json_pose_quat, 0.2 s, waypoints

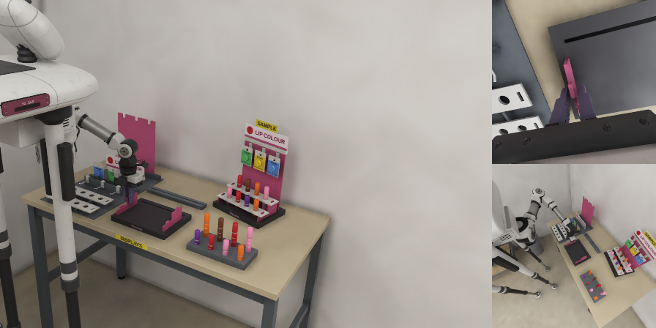R 576 -11 60, 0 0 -100, 0 -100 0, 14. Base. Camera -721 -1113 948, 84 38 -39, 44 -89 8
{"arm": {"position": [0.576, -0.011, 0.060], "rotation": [0.002, 1.000, 0.000, -0.002], "gripper": 0.014}, "base": [0.000, 0.000, 0.000]}

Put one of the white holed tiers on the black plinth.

{"arm": {"position": [0.576, -0.011, 0.084], "rotation": [0.002, 1.000, -0.004, -0.002]}}
